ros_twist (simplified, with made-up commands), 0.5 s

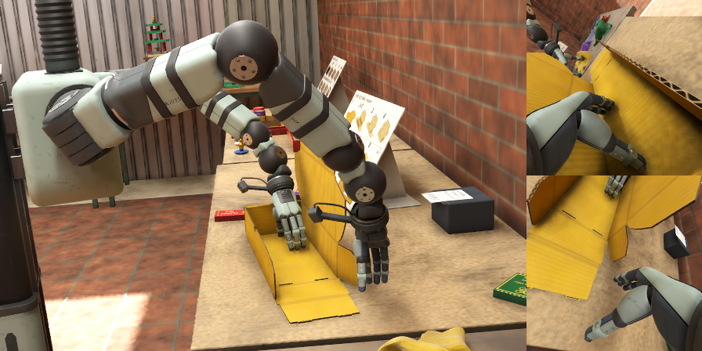R 509 -296 55, -15 -23 -96, 56 78 -27, 81, tips 12 -10 103, 17 88 105, 3 90 105, -11 90 102. L 488 84 11, 3 -5 -100, 4 100 -5, 81, tips 13 15 102, 18 -89 104, 5 -87 104, -10 -90 102. Base. Camera 56 -1273 537, 26 93 -25, 95 -29 -7

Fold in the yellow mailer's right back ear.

right_twist: {linear: {x: 0.003, y: -0.001, z: -0.001}, angular: {x: 0.00, y: 0.00, z: 0.00}}
right_gripper: {position: 0.081}
right_thumb: {thumb_x: 0.000, thumb_y: 0.000, thumb_z: 0.000}
right_index: {index_x: 0.000, index_y: 0.000, index_z: 0.000}
right_middle: {middle_x: 0.000, middle_y: 0.000, middle_z: 0.000}
right_ring: {ring_x: 0.000, ring_y: 0.000, ring_z: 0.000}
left_twist: {linear: {x: 0.000, y: 0.000, z: 0.000}, angular: {x: 0.00, y: 0.00, z: 0.00}}
left_gripper: {position: 0.075}
left_thumb: {thumb_x: -0.002, thumb_y: -0.007, thumb_z: 0.002}
left_index: {index_x: 0.000, index_y: 0.000, index_z: 0.000}
left_middle: {middle_x: -0.004, middle_y: -0.005, middle_z: 0.000}
left_ring: {ring_x: 0.000, ring_y: 0.000, ring_z: 0.000}
cmd_vel: {linear: {x: 0.000, y: 0.000}, angular: {z: 0.000}}
